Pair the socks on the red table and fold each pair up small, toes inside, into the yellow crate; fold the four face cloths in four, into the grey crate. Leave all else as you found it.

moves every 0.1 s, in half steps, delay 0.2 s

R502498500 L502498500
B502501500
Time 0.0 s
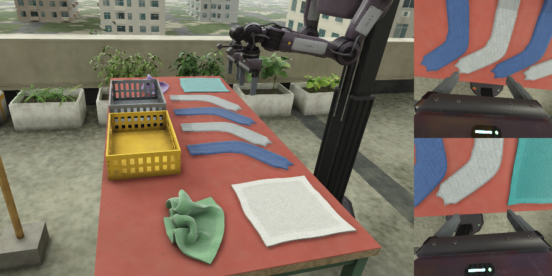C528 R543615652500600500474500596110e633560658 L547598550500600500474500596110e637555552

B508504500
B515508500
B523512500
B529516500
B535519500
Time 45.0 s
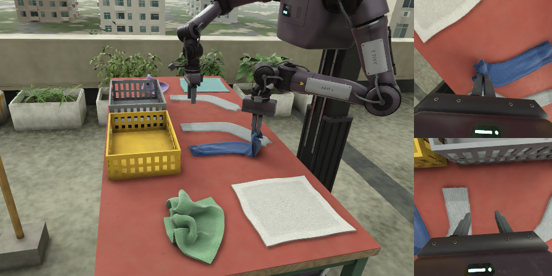C528 R491624578500600499473501596054e522526639 L552622501500600500406500535004e634571466

R503498495
hold
hold
hold
L491500504500496500500
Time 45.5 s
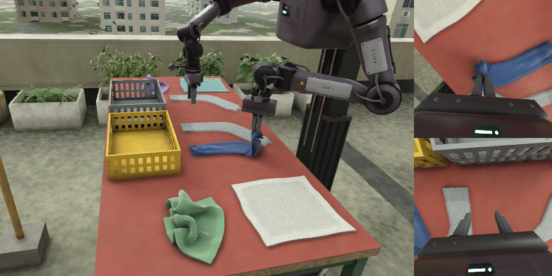C528 R491624578500600500473500596054e521526639 L552622501500600500406500535004e635570467

L477500507500490500500
L463498510500486500500
L454500513500482498500
L448502516501480498500
L450504516501482498500
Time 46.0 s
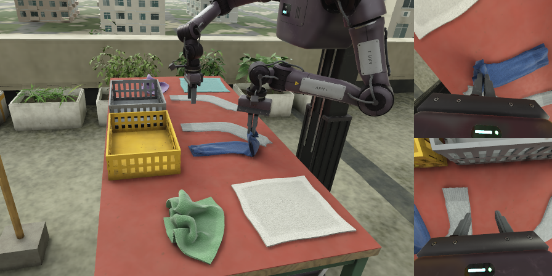C528 R491624578500600500473501596054e521526639 L547622502500600499404501529004e629573469

L452508515500482498500
L454516513499484496500
L456524512499484496500
L460530511500484498500
L463534510501484498500
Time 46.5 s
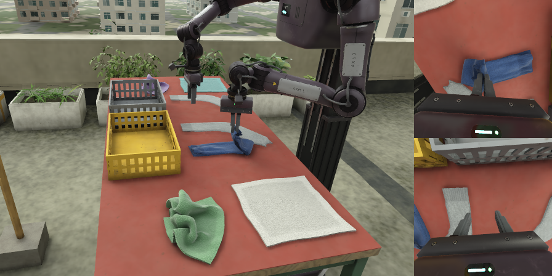C528 R491624578500600499473501596054e521526639 L532625507504600499401504513004e613577475

L467538508501484496500
L471542507499486496500
L475544506499488496500
L484538504501490498500
L494526501501492498500
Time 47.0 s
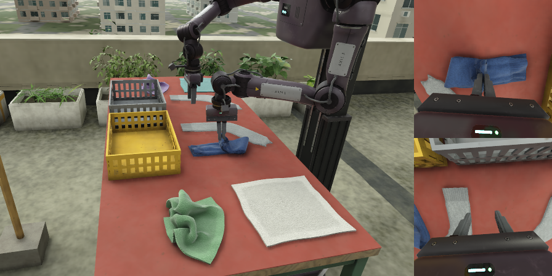C528 R491624578500600499473501596054e521526639 L522635510508600500400508498004e603578484

L500512500
L501502498
hold
hold
L502500500498500500510
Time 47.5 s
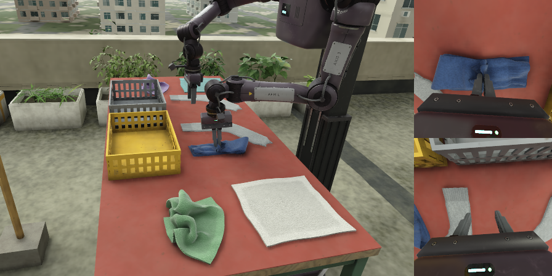C528 R491624578500600499473501596054e521526639 L519642510511599501401511492004e600578489

L502500500498498500524
L496498499
L491498498500500502536
L487496497
L487496497
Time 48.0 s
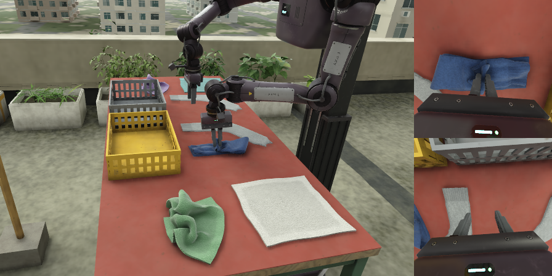C528 R491624578500600499473501596054e521526639 L519642510510599500401510492016e599578488

L489496498
L491496498
hold
hold
hold
